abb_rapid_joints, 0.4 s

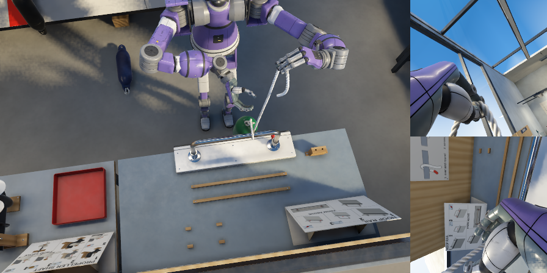R joints 117 30 -107 124 25 -56 -128, 494 80 455, 56 82 9, 54 -28 -79, 45, tips 16 17 124, 21 77 125, 4 77 125, -13 77 122. L joints 106 39 -47 59 -24 61 131, 528 138 772, 14 -94 -31, -13 29 -95, 0, tips 14 -47 124, 22 -50 125, 4 -44 124, -12 -47 122. Torso joints 522. Base. Camera 1114 -164 1689, -37 2 -93, 13 99 -3
T_ROB_R: MoveAbsJ [117.1,29.6,-107.0,124.0,25.1,-56.4,-128.4], vmax, fine, tool0;
T_ROB_R: g_MoveTo 45.2;
T_ROB_R: Set_thumb [15.5,16.9,124.2];
T_ROB_R: Set_index [21.0,77.3,125.3];
T_ROB_R: Set_middle [4.0,76.8,125.0];
T_ROB_R: Set_ring [-12.7,77.3,121.9];
T_ROB_L: MoveAbsJ [106.4,39.3,-47.4,58.5,-23.8,60.5,130.8], vmax, fine, tool0;
T_ROB_L: g_MoveTo 0.0;
T_ROB_L: Set_thumb [13.9,-46.6,123.6];
T_ROB_L: Set_index [21.9,-49.6,125.4];
T_ROB_L: Set_middle [3.9,-44.1,123.8];
T_ROB_L: Set_ring [-12.2,-47.0,122.0];
Set_torso [521.8];
Set_base [0.0,0.0,0.0];

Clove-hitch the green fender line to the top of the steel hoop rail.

T_ROB_R: MoveAbsJ [130.1,28.5,-119.5,127.8,11.6,-60.0,-143.5], vmax, fine, tool0;
T_ROB_R: g_MoveTo 45.6;
T_ROB_R: Set_thumb [15.4,16.9,124.2];
T_ROB_R: Set_index [21.0,77.6,125.6];
T_ROB_L: MoveAbsJ [106.6,39.4,-47.5,58.5,-23.9,60.5,131.1], vmax, fine, tool0;
T_ROB_L: Set_thumb [21.5,-87.9,97.0];
T_ROB_L: Set_index [17.1,-21.3,109.7];
T_ROB_L: Set_middle [6.0,-33.8,117.1];
T_ROB_L: Set_ring [-12.2,-46.8,121.9];
Set_base [0.1,-0.1,0.0];
